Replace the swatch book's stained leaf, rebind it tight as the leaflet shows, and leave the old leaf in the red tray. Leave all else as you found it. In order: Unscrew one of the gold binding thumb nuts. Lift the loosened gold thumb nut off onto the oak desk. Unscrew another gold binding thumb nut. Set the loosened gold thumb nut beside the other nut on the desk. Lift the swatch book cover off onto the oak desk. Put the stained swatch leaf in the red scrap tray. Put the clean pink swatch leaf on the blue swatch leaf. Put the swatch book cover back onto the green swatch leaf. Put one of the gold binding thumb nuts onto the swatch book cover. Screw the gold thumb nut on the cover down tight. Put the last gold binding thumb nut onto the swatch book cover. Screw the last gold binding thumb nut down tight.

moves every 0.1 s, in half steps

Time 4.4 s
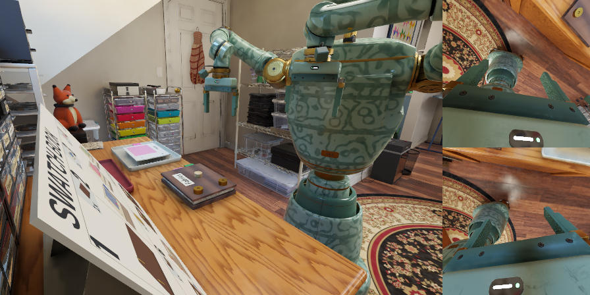C518 R501533462500600500414500552110e510454531 L564522404501600500414501551110e632461368

R504502501 L506502502
hold
R504500498 L504502504504498501500
L504502511509496502500
L504502520513492503500e473504516
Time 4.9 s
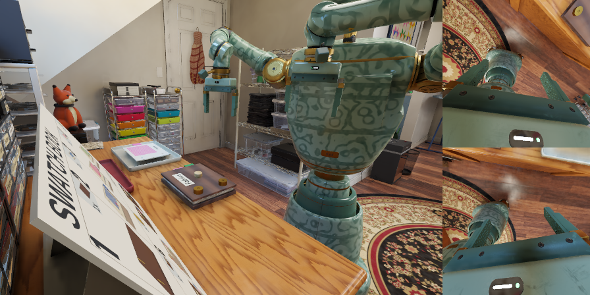C518 R501533462500600500414500552110e510454531 L564522405500600503413498550110e632462367

L502500528519488503500e473504516
L501498535524484503500e474510512
L500494543531480504500e479516506
L500488551536476505500e481514507
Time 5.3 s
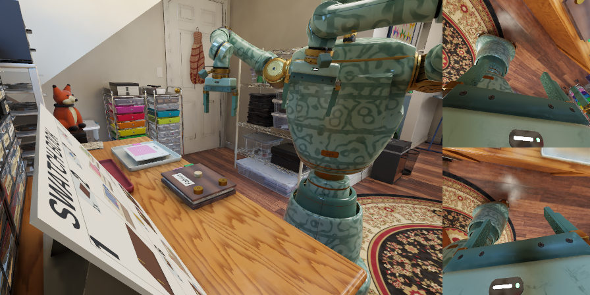C518 R501533462500600500414500552110e510454531 L563521412496598520408489538110e634463366

L498482557543472503500e479518503
L494472561550468501500e484520500
L490460563557462499500e486522498
L490448563562458496500e486522498
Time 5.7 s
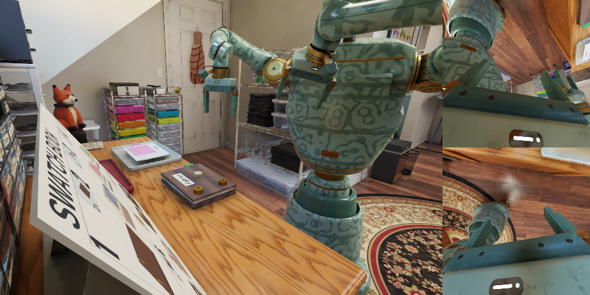C518 R501533462500600500414500552110e510454531 L560515425486586549403479510110e637466363

L485434556567452490500e490530494
L479422548573448487500e490530494
L474410536578446481500e490532494
L468400518585442474500e494534492
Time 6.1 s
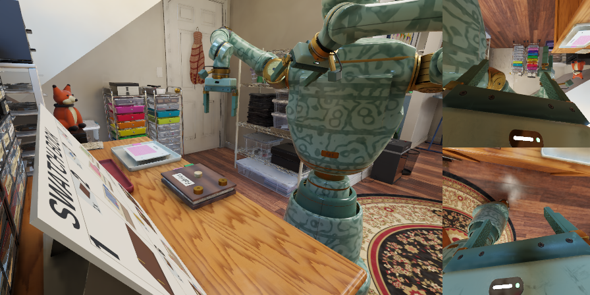C518 R501533462500600500414500552110e510454531 L555499435468555577406495465110e643470359

L464394495590440468500e498536490
L460396470595440462500e497536492
L457404443601442456500e497538492
L455416418605442451500e498534493
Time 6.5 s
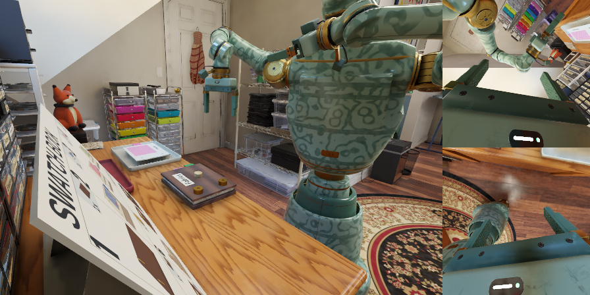C518 R501533462500600500414500552110e510454531 L545477429441512580435551444110e649477355

L457434395609442447500
L461458378611444444500
L470490362613444442500
L481522350614444441500
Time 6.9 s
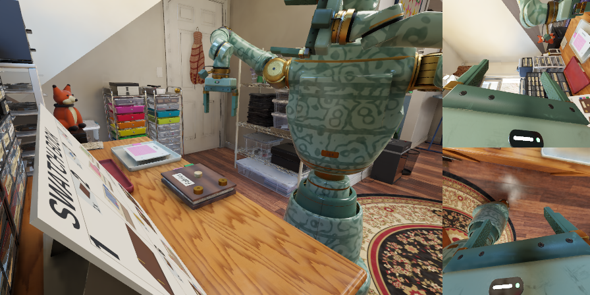C518 R501533462500600500414500552110e510454531 L536468404412489547483598490110e657484353

L497552343614440441500e510530495
L519578343607438442500e511530496
L541602354598438443500e513526498
L562618373594440445500e511522499
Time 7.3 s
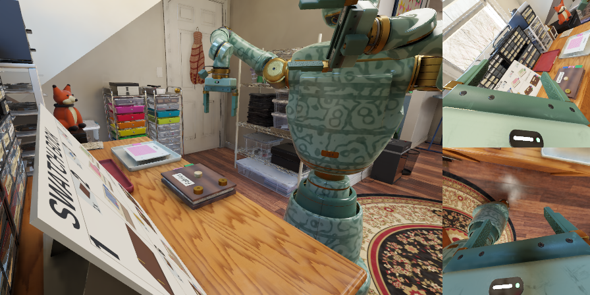C518 R501533462500600500414500552110e510454531 L539483372401510502509577563110e668491351

L580626394587440446500e511520499
L597630418580440445500e511518499
L610626439573442447500e507516501
L619620459566446446500e504514501
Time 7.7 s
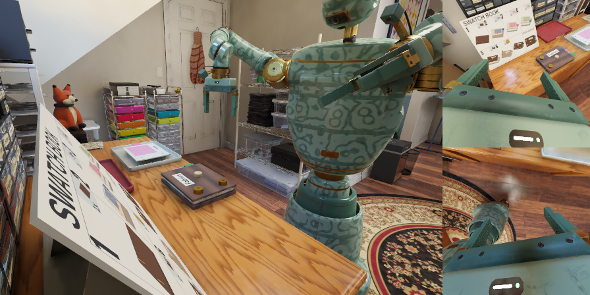C518 R501533462500600500414500552110e510454531 L556506356414547481496531595110e679496352

L626608475559450448500e501514501
L630596489551454449500e500512500
L627582498542458452500e497508500
L624568505537462455500e494508500
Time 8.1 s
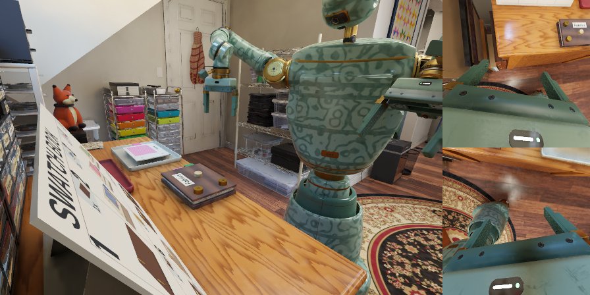C518 R501533462500600500414500552110e510454531 L585529352448584483463496593110e689500354

L618556511531466458500e493506499
L610544512524470460500e489504498
L600534511520476462500e486504495
L590526513518480468500e483502495
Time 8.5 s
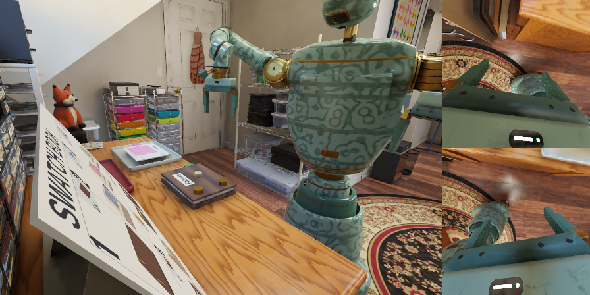C518 R501533462500600500414500552110e510454531 L605537355473596490443492582110e696502357

L580522512514484472500e481502494
L568516507510486477500e480500493
L557512508507488480500e474500490
L546510506506492484500e471500488
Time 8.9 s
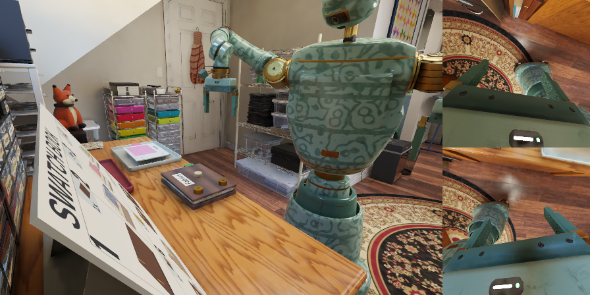C518 R501533462500600500414500552110e510454531 L621541358494600498432497573110e701503359

L536508502505494488500e468500488
L526506501502496491500e465496485
L517504502501498496500e465496485
hold
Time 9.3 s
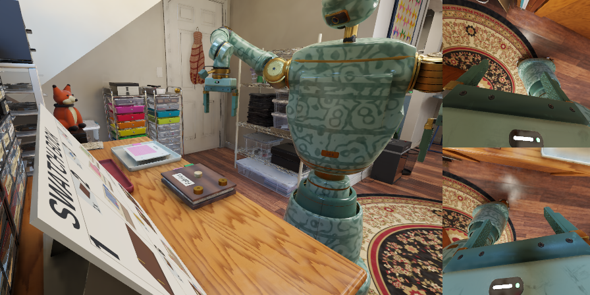C518 R501533462500600500414500552110e510454531 L626541358500600500430500571110e702503359

hold
hold
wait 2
L506508500
L508508499
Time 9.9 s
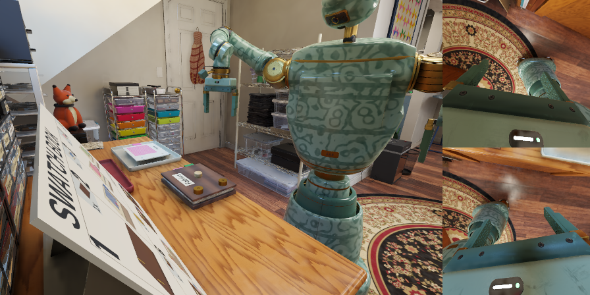C518 R501533462500600500414500552110e510454531 L626542358500600500430500571110e702503359

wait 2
L503504500
hold
R504500498500502500500
R504502498499506499500
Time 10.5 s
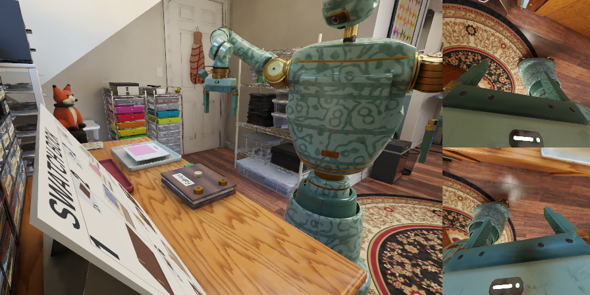C518 R501533462500600500415500552110e510454531 L627542358500600500430500571110e703503360

R505506497496514496500e485532508
R505512497493522493500e481548515
R507516493490528491500e477560517
R509520487491532486500e472568513
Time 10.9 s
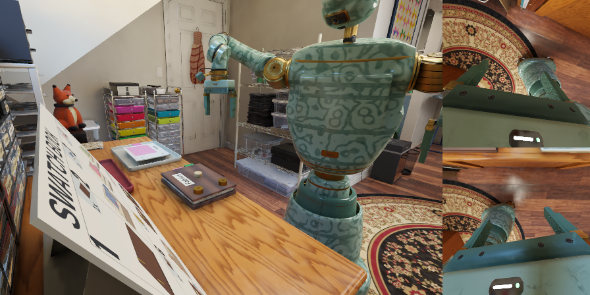C518 R501535462504600495423507564110e508461535 L627542358500600500430500571110e703503360

R514526481490536484500e471578509
R520530472492538482500e468588503
R523530462493538481500e462594488
R531528453496538478500e462588477
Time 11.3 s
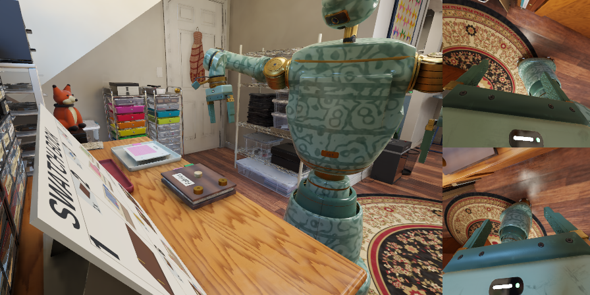C518 R504541456515598487445520581110e502478536 L627542358500600500430500571110e703503360

R538526442499534477500e459584459
R543522434503530479500e458576442
R545518428506528484500e456564429
R547512429511526488500e462546419
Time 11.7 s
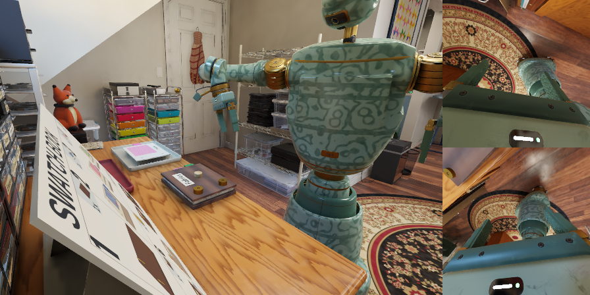C518 R512546443526595484469524592110e493494524 L627542358500600500430500571110e703503360

R547504432512522495500e468524413
R543498436514518502500e473506410
R538494442516518509500e479492412
R529492449515518513500e486480419
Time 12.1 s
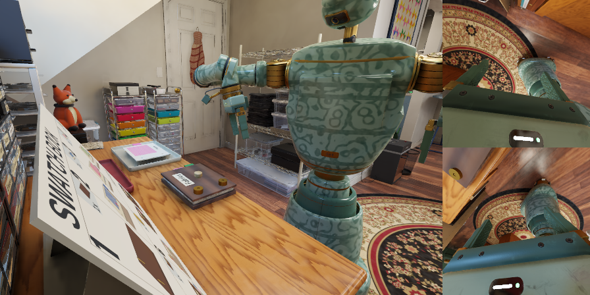C518 R520546429523597491483513598110e487496502 L627542358500600500430500571110e703503360

R523490459514518518500e493470432
R516488466513516519500e497466446
R508486473510514519500e502466456
R504488477507514517500e503468473
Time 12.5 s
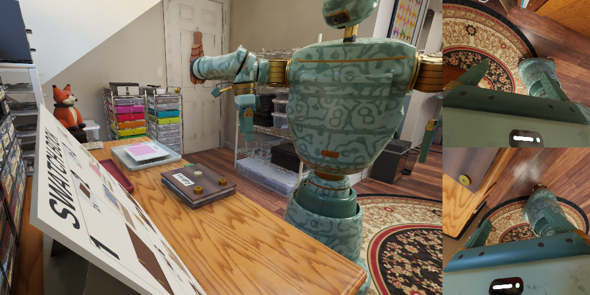C518 R523544422509600498494502600110e487489486 L627542358500600500430500571110e703503360

R503490484505512515500e502476486
R502492491502508513500e502488494
R502496494e501494508
R504498498500500503500e498502517
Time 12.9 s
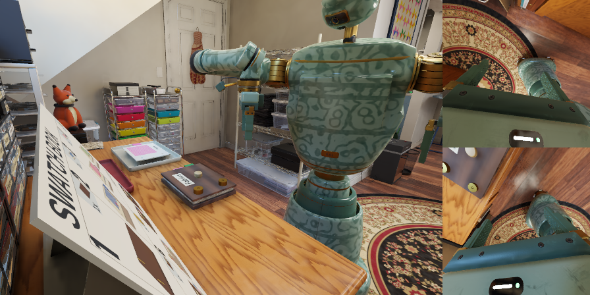C518 R523542419500600500501500600110e488483480 L627542358500600500430500571110e703503360

hold
R506502500500500500500
hold
hold
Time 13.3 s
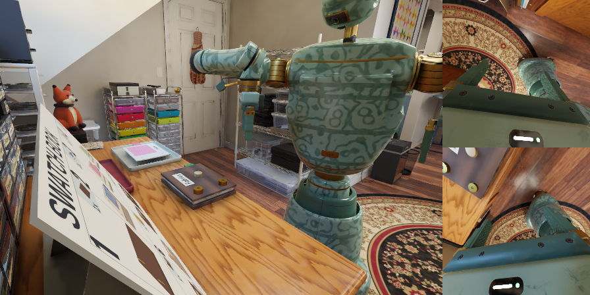C518 R523542419500600500501500600110e488483480 L627542358500600500430500571110e703503360

B501499499
B503497497
B506495494
B508492492
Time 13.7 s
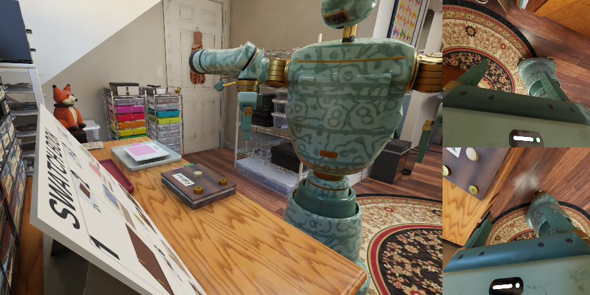C518 R521542420500600500502500600110e486483481 L625542358500600500430500572110e700503358

B510490490
B513489488
B515487486
B516485484
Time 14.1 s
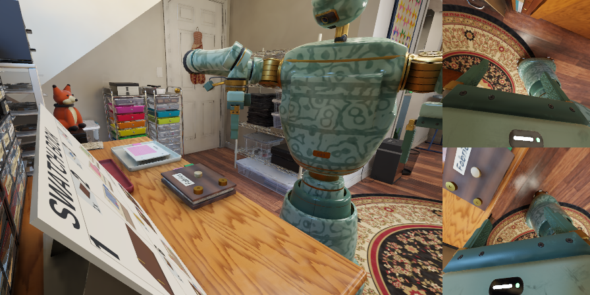C518 R512542422500600500505500600110e480483484 L613542356500600500433500574110e689503354

B517483483
B519482481
B521480480
B522479479
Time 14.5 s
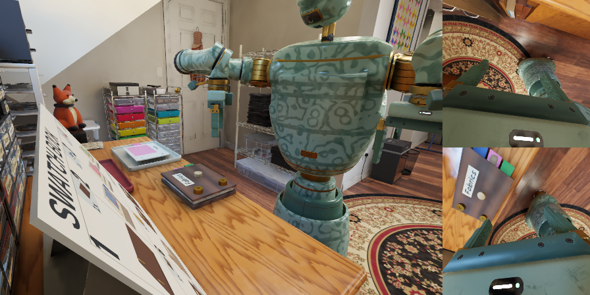C518 R498542425500600500511500599110e469483489 L595542354500600500437500578110e671503348

B523479478
B524478476
B524477476
B524477476
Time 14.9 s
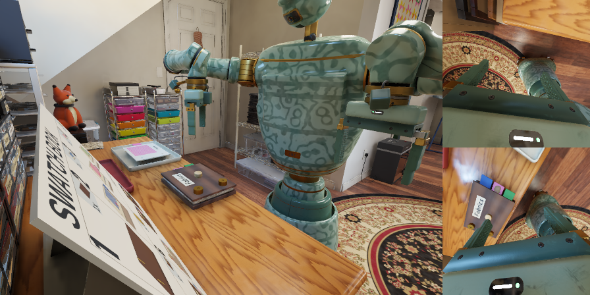C518 R481542431500600500518500598110e457483497 L573542353500600500443500582110e649503342

B524477476
B524477476
B524477477
B523478477
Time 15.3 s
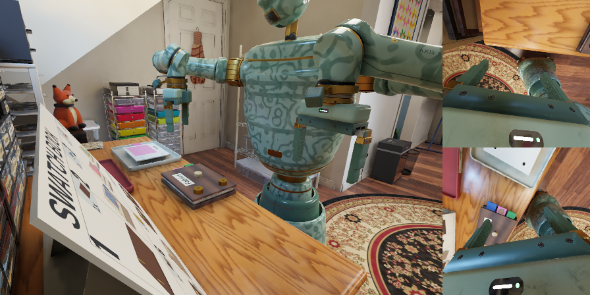C518 R464542438500600500525500597110e445483505 L551542354500600500449500586110e625503338

B522479478
B522482481
B520481480
B518481481
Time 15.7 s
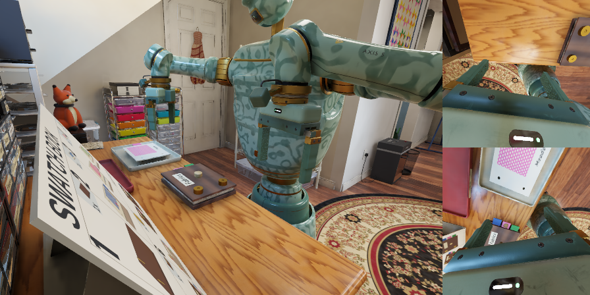C518 R450542445500600500531500595110e435484519 L531542356500600500454500589110e601501334

B517483483
B516486485
B514488486
B511489488
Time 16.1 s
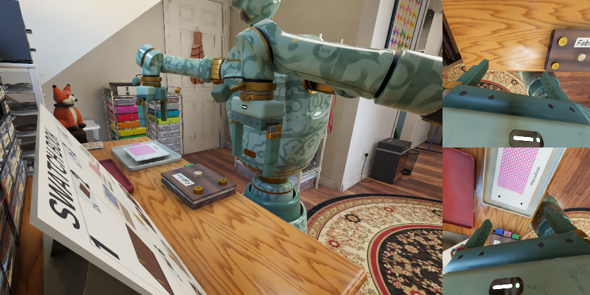C518 R441541452500600499535501594110e428484524 L518541359499600499458500591110e584502333

B509492490
B507494493
B505496496
B503497498
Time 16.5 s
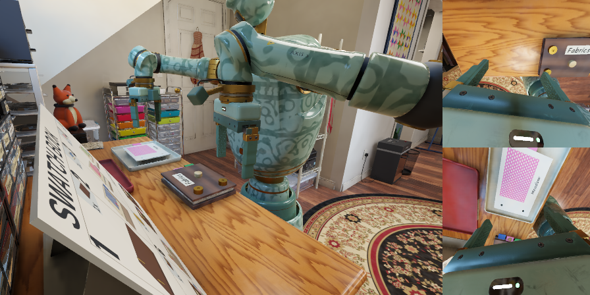C518 R435542453500600500537500593110e424484526 L509543359500600500460500592110e576503333

hold
hold
hold
hold
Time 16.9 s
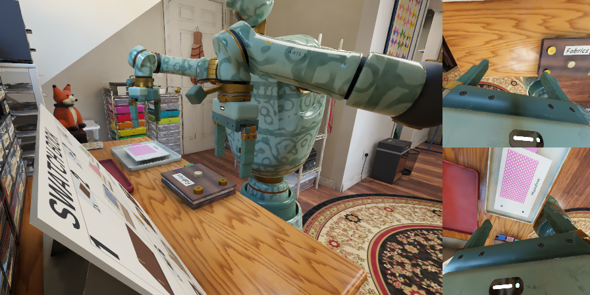C518 R434542454500600500537500593110e424484526 L509543359500600500460500592110e575503333

hold
hold
R501502501500504500460 L495504506500502500460
R503506505500510500460 L488508516500506500460
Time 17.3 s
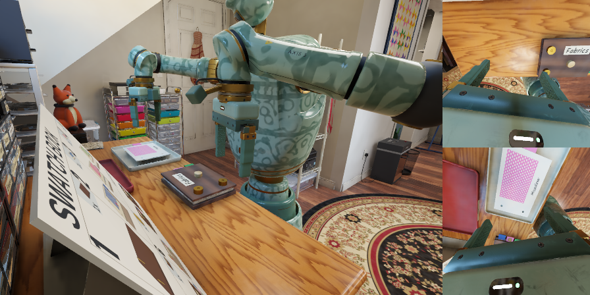C518 R434542454500600500538500593109e424485526 L509543360500600500461500592090e574503333

R504512511500516500460 L479514527500510500460
R505516515500522500466 L468520536500512500468
R507522519500530500500 L458528548500516500500
R508526521500534500500 L451532555500520500500
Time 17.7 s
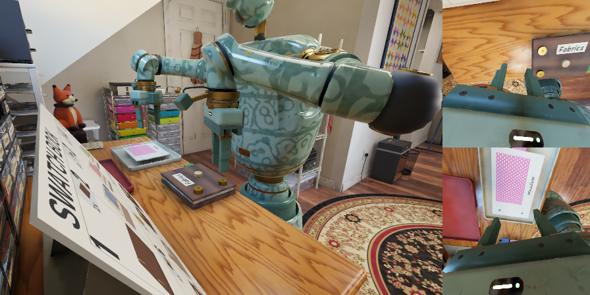C518 R435545456500600500550500587070e424487529 L503546366500600500468500595038e565506334

R510526522500536500500 L450536557500520500500e430538521
R510526522500536500500 L454538552499518501500
R508524518500532500500 L464534540500516503500
R507520517500526500500 L475528531501512501500
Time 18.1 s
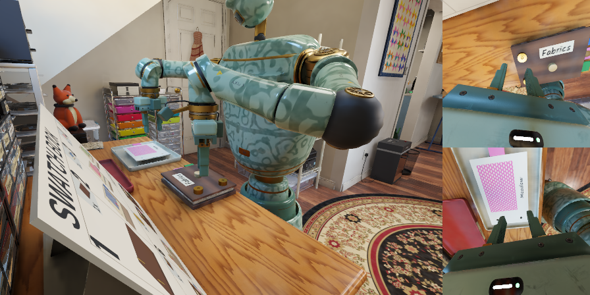C518 R437551461500600500570500571044e426491533 L493554377501600500481500598038e552514339

R506512511500518500500 L486522519501506501500
R503508508500512500500 L492516509
L499508501500502500500
hold
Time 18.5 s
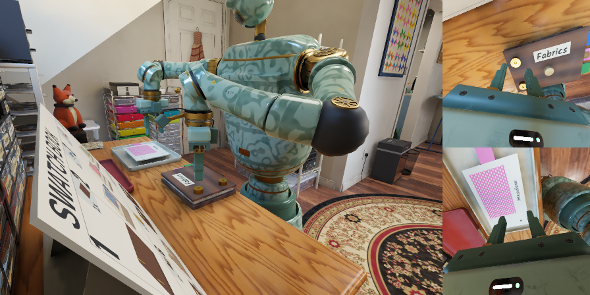C518 R438554463500600500579500562044e426492535 L490559380500600500486500599038e549517340

hold
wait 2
L500498503
L499496504
L499494501
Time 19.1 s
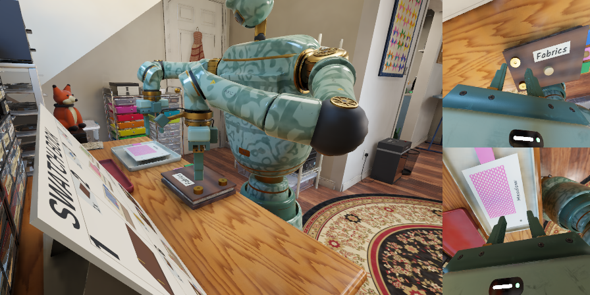C518 R438554463500600500579500562044e426492535 L490559380500600500486500599038e549516340

hold
hold
L501500501
L501502501
L500508500499506501500
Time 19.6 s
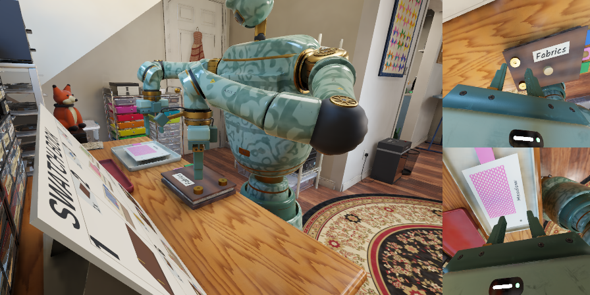C518 R438554463500600500579500562044e426492535 L490558380500600500486500599038e549516340

L501514499499514501500
L501524499500524500500
L503532497500532500500e509540511
L501532499499536501500e509542514
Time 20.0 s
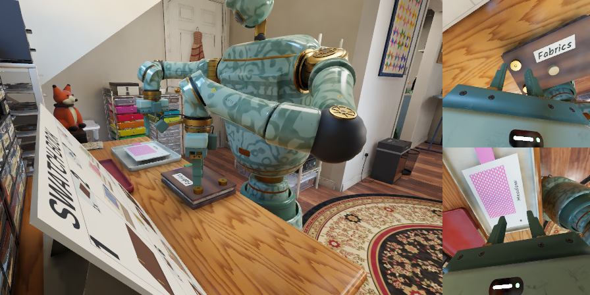C518 R438554463500600500579500562044e426492535 L490563380500600500502500600038e550522342

L501528499499536501500e508534512
L501520499499536501500e506526511
L501516499499534499500e505522510
L500512500499528499500
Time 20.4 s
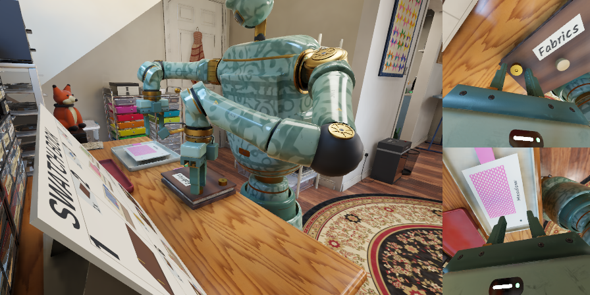C518 R438554463500600500579500562044e426492535 L490568380499600500526500597038e552528344

L500508500500526500495
L501502501499554501500
L501500501497588500500e502522513
L501500501499606499500
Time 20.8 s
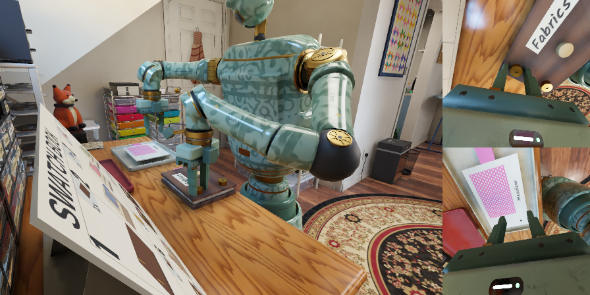C518 R438554463500600500579500562044e426492535 L490569380499600500564501577033e552531346

L500500500499608499500
L500500500499608499500
L501500501497608500500e500510506
L501498501497610500500e500502500
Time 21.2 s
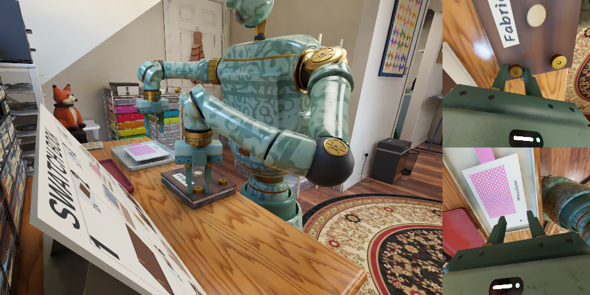C518 R438554463500600500579500562044e426492535 L490570380500600500600500507033e552535348

L501498499499610499500e500498497
L500500500499608499500
L500500500500608500500e501500499
L501498501500608500500
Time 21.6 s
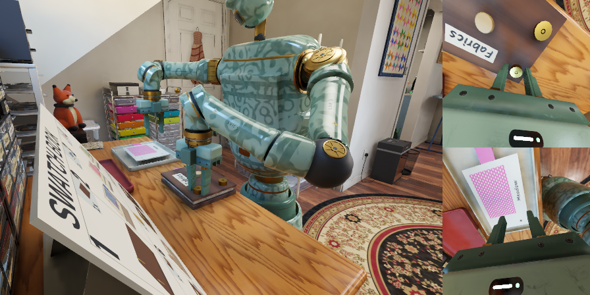C518 R438554463500600500579500562044e426492535 L490570380500600500581500441033e552535348

L501498499497608500500e501498499
L501500501497610500500e500498500
L500500500499610499500
L500500500499608499500e500500500
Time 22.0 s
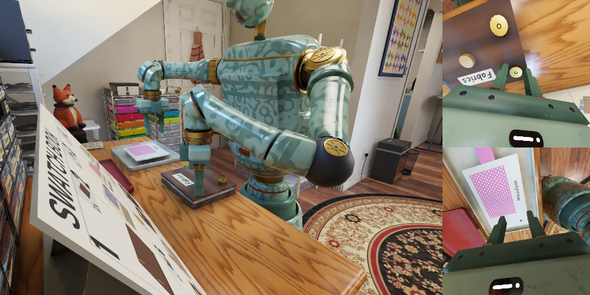C518 R438554463500600500579500562044e426492535 L490569380500600500503500400033e552535349

L500498500500608500500
L500498500500610500500e501498499
L501500501499602499500
L501498499497564500500
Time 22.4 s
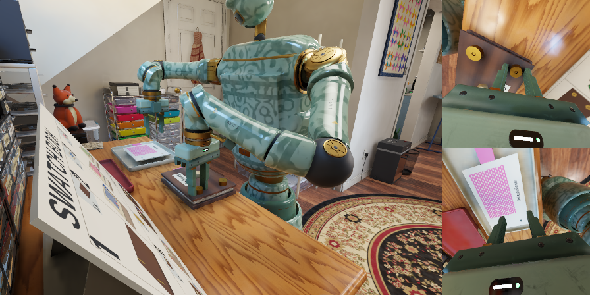C518 R438554463500600500579500562044e426492535 L490569380500600500432500427033e552535349

L501498501500524500500
hold
hold
L500500500500500500467
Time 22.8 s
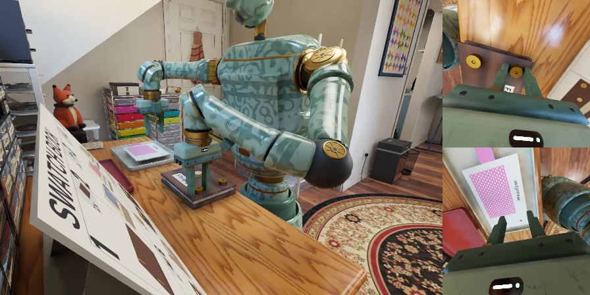C518 R438554463500600500579500562044e426492535 L490569380500600500424500435033e552536349

hold
hold
hold
L501498501500492500500
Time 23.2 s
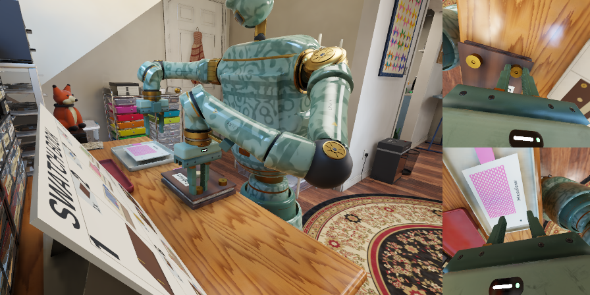C518 R438554463500600500579500562044e426492535 L490569380500600500424500435024e552536349

L500498500501452501500
L500498500501410501500
L500498500501390501500e500476484
L500498500500386500500
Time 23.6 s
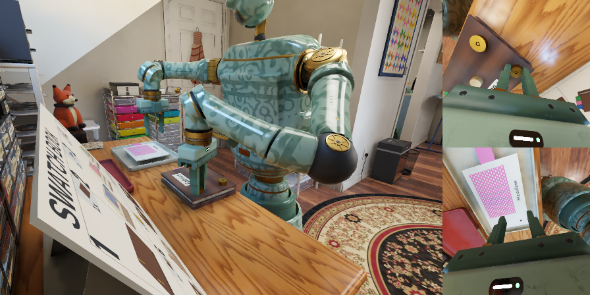C518 R438554463500600500579500562044e426492535 L490569380499600500469500405024e552532347

L500498500501386501500
L500498500501386501500e499478489
L500498500501386501500
L500498500501386501500
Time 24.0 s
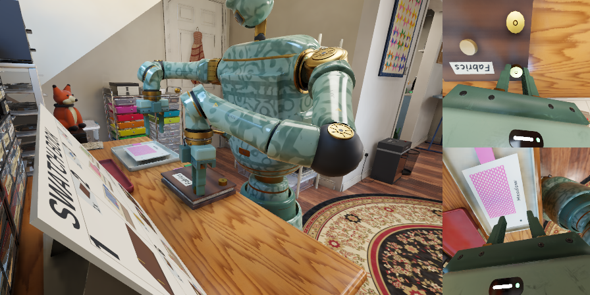C518 R438554463500600500579500562044e426492535 L490569380499600499550500413024e552527344

L500498500501386501500
L500498500503388500500
L500498500504388501500e501482493
L500498500503386503500
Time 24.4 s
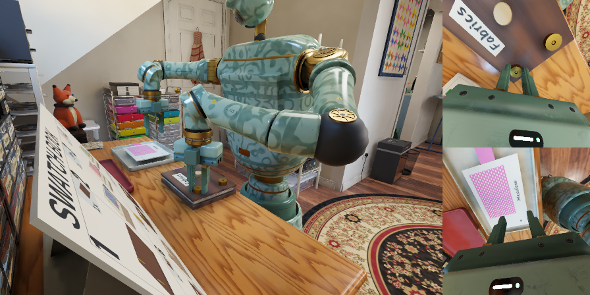C518 R438554463500600500579500562044e426492535 L490569380500600500595500468024e551521342

L500498500501386501500
L500498500501386501500
L500498500501386501500e498484493
L500498500501386501500
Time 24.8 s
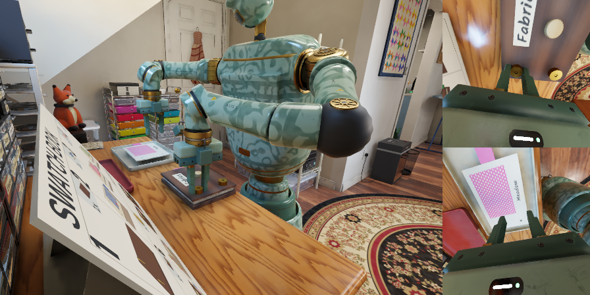C518 R438554463500600500579500562044e426492535 L490569380500600500581500559024e550517340

L500498500501386501500
L500498500501386501500
L501498501501386501500
L501498501501388501500
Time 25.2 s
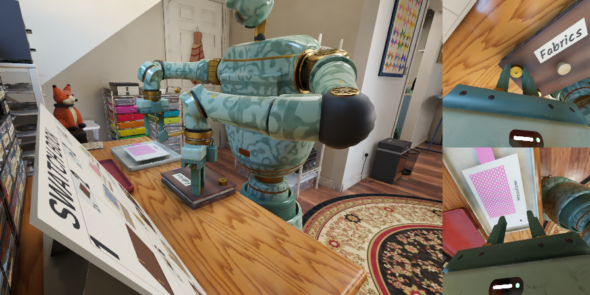C518 R438554463500600500579500562044e426492535 L490569379500600500510500599024e550512339

L501498501501388501500e499486499
L501500501501386501500
L501500501503386503500
L501500501504394501500
